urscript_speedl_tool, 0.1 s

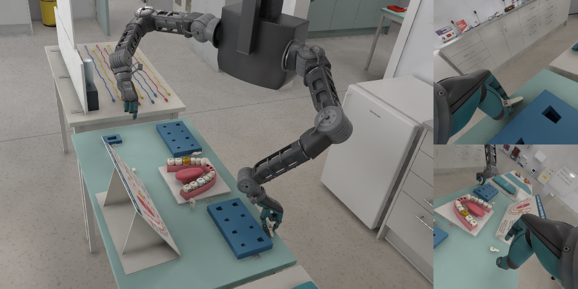R -275 844 1458, 0 100 0, 42 0 -91, 28, tips 15 17 124, 15 77 125, 6 44 74, -10 40 65. L 302 1067 1077, 3 98 -21, -99 0 -17, 5, tips 15 -31 124, 16 -58 125, 7 -44 68, -10 -40 59. Base. Camera 1082, 5 55 83, 100 -9 0

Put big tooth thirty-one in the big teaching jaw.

speedl(in_tool([0.000, 0.000, 0.000, 0.00, 0.00, 0.00]), a=5) # right
rq_move(181) # right
set_thumb([0.000, 0.000, 0.000]) # right
set_index([0.000, 0.000, 0.000]) # right
set_middle([0.000, 0.000, 0.000]) # right
set_ring([0.000, 0.000, 0.000]) # right
speedl(in_tool([0.010, 0.000, -0.049, 0.00, 0.00, 0.00]), a=5) # left
rq_move(255) # left
set_thumb([0.000, 0.000, 0.000]) # left
set_index([0.000, 0.000, 0.000]) # left
set_middle([0.000, 0.000, 0.000]) # left
set_ring([0.000, 0.000, 0.000]) # left
set_base([0.000, 0.000, 0.00])
